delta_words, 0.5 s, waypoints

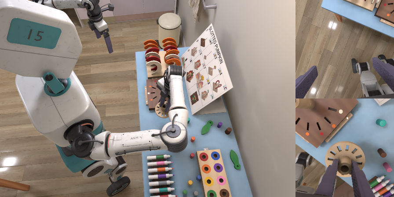R 33 975 497, -16 98 -13, 64 0 -77, 30. L -285 839 831, 0 100 0, 57 0 -82, 128. Base. Camera 1138, -5 87 49, 100 6 0

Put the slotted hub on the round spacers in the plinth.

R right 4 up 69 away 86 cw 3 close 30 L right 0 B500500500
